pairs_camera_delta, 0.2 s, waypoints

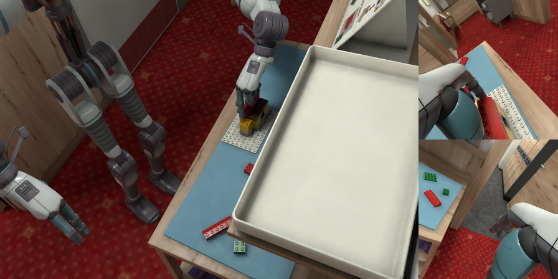R -359 194 967, 13 58 80, 78 44 -44, 119, tips 21 -14 152, 30 130 154, 6 130 155. L 134 -129 1306, 11 59 80, 48 -74 48, 63, tips 21 -2 153, 21 -115 155, 9 -56 79. Base. Camera 1096, -12 -58 -80

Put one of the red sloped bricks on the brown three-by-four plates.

R: position x=+0 y=+0 z=+0 rotation rx=+0.1 ry=+0.1 rz=+0.9 thumb thumb_x=+0 thumb_y=+0 thumb_z=+0 index index_x=+0 index_y=+0 index_z=+0 | L: position x=-1 y=-4 z=-5 rotation rx=+0.4 ry=+0.2 rz=+0.2 grip=+1 thumb thumb_x=+0 thumb_y=+1 thumb_z=+0 index index_x=+0 index_y=+1 index_z=+0 middle middle_x=+0 middle_y=+0 middle_z=+0 | base forward=+0 left=+0 turn_left=+0.0
